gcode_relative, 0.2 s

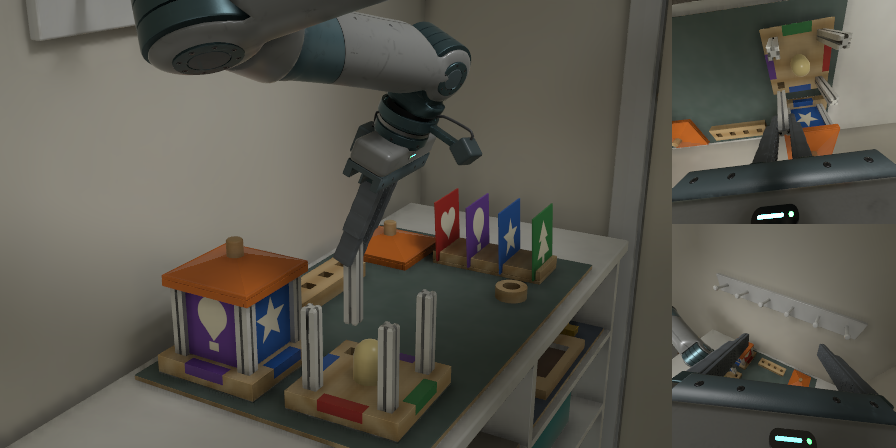R 550 -36 623, 65 58 -50, 66 -75 0, 128. L 513 266 172, 35 16 -92, -40 92 1, 17. Camera -307 895 577, 76 -56 -34, -60 -80 -1

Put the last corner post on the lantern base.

T1 G91 G1 X0.0 Y0.1 Z0.0
T2 G91 G1 X-1.0 Y1.4 Z-16.8 A0.0 B0.0 C0.0 S0.0
